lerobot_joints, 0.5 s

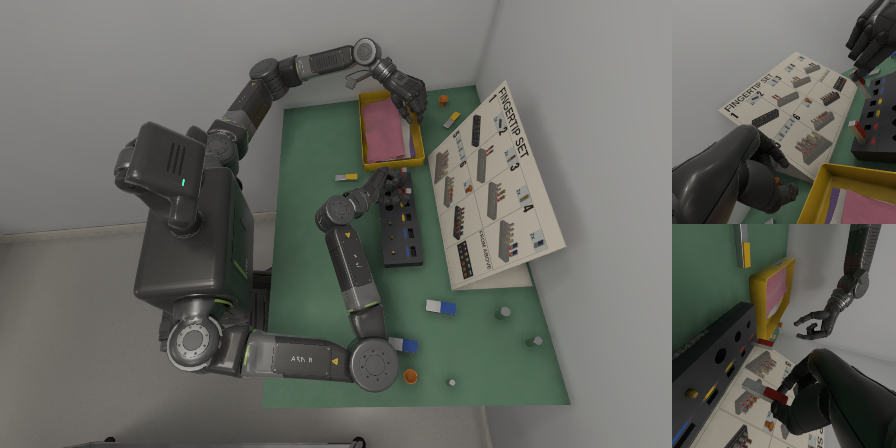R joints 84 13 -77 117 20 -73 -4, 504 106 129, 87 -6 -49, 10 99 4, 2, tips 17 35 124, 16 58 125, 6 45 62, -10 43 56, -22 42 51. L joints 78 70 -59 84 125 -53 -48, 576 341 123, 29 -33 -90, -59 68 -44, 11, tips 15 -28 125, 15 -65 126, 6 -43 74, -10 -40 66, -22 -39 59. Torso joints 200. Base. Camera 394 -324 846, -9 46 -89, 99 -9 -14
{"right_j1.pos": 83.8, "right_j2.pos": 13.4, "right_j3.pos": -76.5, "right_j4.pos": 116.7, "right_j5.pos": 20.4, "right_j6.pos": -73.0, "right_j7.pos": -3.7, "right_grip.pos": 2, "right_thumb_x.pos": 16.8, "right_thumb_y.pos": 35.1, "right_thumb_z.pos": 123.5, "right_index_x.pos": 16.0, "right_index_y.pos": 58.3, "right_index_z.pos": 125.1, "right_middle_x.pos": 6.5, "right_middle_y.pos": 45.4, "right_middle_z.pos": 62.3, "right_ring_x.pos": -10.0, "right_ring_y.pos": 43.2, "right_ring_z.pos": 56.2, "right_little_x.pos": -21.6, "right_little_y.pos": 41.5, "right_little_z.pos": 50.7, "left_j1.pos": 77.6, "left_j2.pos": 70.0, "left_j3.pos": -58.7, "left_j4.pos": 84.4, "left_j5.pos": 124.5, "left_j6.pos": -52.7, "left_j7.pos": -48.5, "left_grip.pos": 11, "left_thumb_x.pos": 14.5, "left_thumb_y.pos": -28.2, "left_thumb_z.pos": 124.9, "left_index_x.pos": 14.9, "left_index_y.pos": -65.2, "left_index_z.pos": 125.7, "left_middle_x.pos": 6.4, "left_middle_y.pos": -42.9, "left_middle_z.pos": 73.7, "left_ring_x.pos": -9.9, "left_ring_y.pos": -40.1, "left_ring_z.pos": 65.9, "left_little_x.pos": -21.6, "left_little_y.pos": -38.8, "left_little_z.pos": 59.3, "t1.pos": 200.0, "forward.pos": 0.0, "left.pos": 0.0, "turn_left.pos": 0.0}

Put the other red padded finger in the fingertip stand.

{"right_j1.pos": 82.4, "right_j2.pos": 5.1, "right_j3.pos": -81.3, "right_j4.pos": 108.3, "right_j5.pos": 9.9, "right_j6.pos": -70.4, "right_j7.pos": -4.2, "right_grip.pos": 0, "right_thumb_x.pos": 17.7, "right_thumb_y.pos": 52.1, "right_thumb_z.pos": 117.5, "right_index_x.pos": 19.0, "right_index_y.pos": 40.8, "right_index_z.pos": 118.2, "right_middle_x.pos": 6.5, "right_middle_y.pos": 45.4, "right_middle_z.pos": 62.2, "right_ring_x.pos": -10.2, "right_ring_y.pos": 43.4, "right_ring_z.pos": 56.2, "right_little_x.pos": -21.2, "right_little_y.pos": 41.6, "right_little_z.pos": 50.6, "left_j1.pos": 77.7, "left_j2.pos": 70.0, "left_j3.pos": -58.7, "left_j4.pos": 84.5, "left_j5.pos": 124.5, "left_j6.pos": -52.7, "left_j7.pos": -48.4, "left_grip.pos": 12, "left_thumb_x.pos": 14.7, "left_thumb_y.pos": -27.5, "left_thumb_z.pos": 124.6, "left_index_x.pos": 14.7, "left_index_y.pos": -65.7, "left_index_z.pos": 125.7, "left_middle_x.pos": 6.3, "left_middle_y.pos": -43.1, "left_middle_z.pos": 73.5, "left_ring_x.pos": -9.9, "left_ring_y.pos": -40.1, "left_ring_z.pos": 66.0, "left_little_x.pos": -21.1, "left_little_y.pos": -38.9, "left_little_z.pos": 59.0, "t1.pos": 200.0, "forward.pos": 0.0, "left.pos": 0.0, "turn_left.pos": 0.0}
